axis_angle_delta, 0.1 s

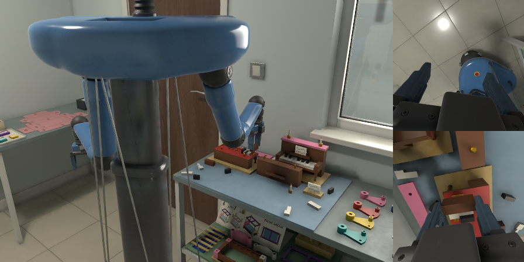R 559 -364 862, -1 0 -100, -87 50 1, 55. L 311 440 809, 0 0 -100, 30 -95 0, 94. Base. Camera -1043 -350 1563, 92 16 -37, 17 -99 -1

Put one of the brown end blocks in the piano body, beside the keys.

right position: 0.2 -0.1 -0.7; rotation: -0.54 -0.84 -0.05 0.3; gripper: 4.8
left position: 0.0 0.0 0.0
base: 0.0 0.0 0.0
